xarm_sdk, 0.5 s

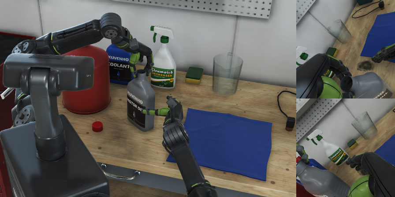R 473 298 1029, -22 95 -21, 98 22 -2, 96, tips 15 -12 123, 21 106 124, 4 106 125, -12 106 122, -28 103 103. L 457 389 1116, 0 0 -100, -99 -11 0, 25, tips 15 -26 124, 24 -66 126, 7 -64 125, -10 -43 56, -22 -42 51. Camera -150 -725 1835, 42 73 -55, 87 -49 2
right.set_servo_cartesian([472.7, 297.5, 1029.2, -175.6, -77.9, 98.3])
right.set_gripper_position(850)
right.move_thumb(15.0, -11.8, 123.1)
right.move_index(21.0, 105.5, 124.1)
right.move_middle(4.1, 106.4, 125.0)
right.move_ring(-12.3, 106.5, 121.7)
right.move_little(-27.9, 103.4, 102.8)
left.set_servo_cartesian([456.9, 389.0, 1115.7, -179.9, 0.2, -83.7])
left.set_gripper_position(218)
left.move_thumb(14.5, -25.8, 124.4)
left.move_index(24.3, -66.4, 125.7)
left.move_middle(6.7, -64.3, 125.4)
left.move_ring(-10.4, -43.0, 55.7)
left.move_little(-22.0, -41.7, 50.8)

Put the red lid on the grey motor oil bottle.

right.set_servo_cartesian([472.5, 297.3, 1029.3, -175.7, -77.9, 98.3])
right.move_thumb(15.1, -11.5, 123.5)
right.move_index(20.9, 105.9, 124.7)
right.move_middle(4.1, 106.6, 125.0)
right.move_ring(-12.2, 106.1, 122.0)
right.move_little(-28.0, 104.6, 102.4)
left.set_servo_cartesian([456.4, 389.1, 1118.1, -179.9, 0.2, -83.7])
left.set_gripper_position(361)
left.move_thumb(14.8, -15.9, 124.8)
left.move_index(24.5, -76.3, 125.9)
left.move_middle(6.6, -74.9, 125.5)
left.move_ring(-10.4, -42.0, 57.7)
left.move_little(-22.0, -40.7, 51.8)
